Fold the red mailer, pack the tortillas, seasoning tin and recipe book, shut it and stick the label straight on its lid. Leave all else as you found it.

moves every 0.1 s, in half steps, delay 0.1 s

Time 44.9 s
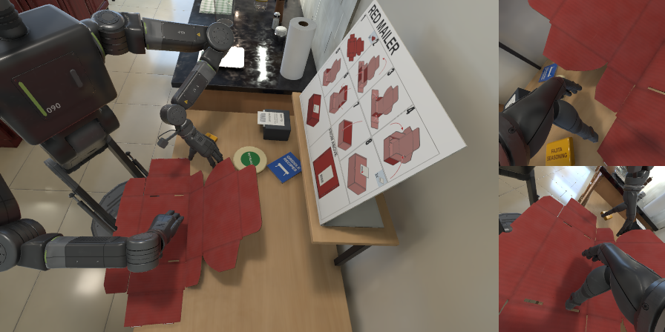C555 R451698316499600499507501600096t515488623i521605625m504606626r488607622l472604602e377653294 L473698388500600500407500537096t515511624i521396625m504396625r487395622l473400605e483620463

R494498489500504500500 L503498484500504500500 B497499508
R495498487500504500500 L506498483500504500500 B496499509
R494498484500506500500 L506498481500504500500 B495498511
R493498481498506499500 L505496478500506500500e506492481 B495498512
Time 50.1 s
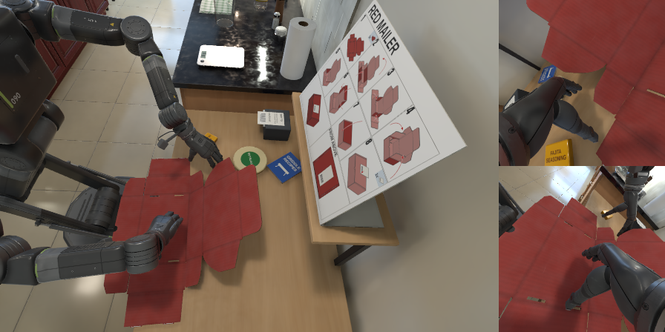C555 R450698315499600499508501600096t515487623i521605625m504606626r488607622l472604602e377648283 L474698386500600500407500537096t515511624i521396625m504396625r487395622l473400605e416619460

Re501534527
Re502544538
Re504544544
Re507542547
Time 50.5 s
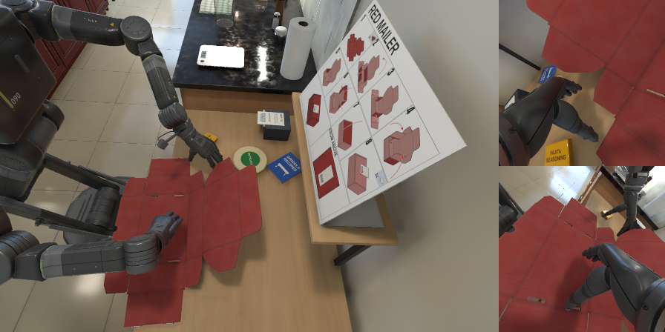C555 R450698315499600499508501600096t515487623i521605625m504606626r488607622l472604602e376653287 L474698387500600500407500537096t515511624i521396625m504396625r487395622l473400605e416619461

Re510540551
Re511536553
Re515532555
Re516528558
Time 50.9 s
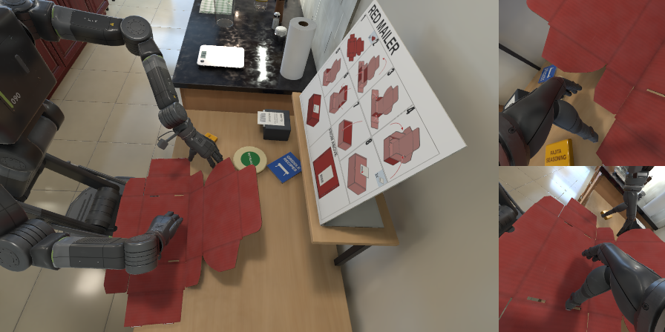C555 R450698315499600499508501600096t515487623i521605625m504606626r488607622l472604602e378661297 L474698387500600500407500537096t515511624i521396625m504396625r487395622l473400605e416619461

Re518524557
Re516516547
hold
hold
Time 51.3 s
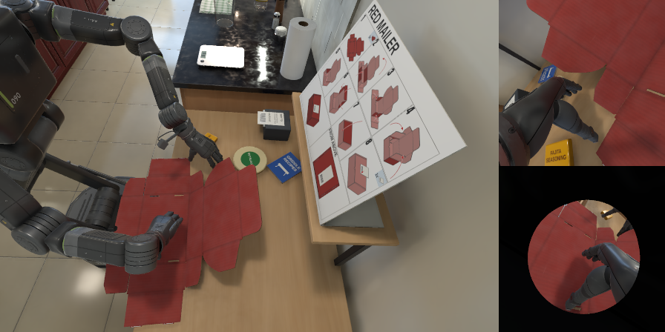C555 R450698315499600499508501600096t515488623i521605625m504606626r488607622l472604602e380666307 L474698387500600500407500537096t515511624i521396625m504396625r487395622l473400605e416619460

hold
R499516502499490497500i500501500r500499500
R501536503499482497500r500501500e500492485
R500550504501484498500r500501500e499492487
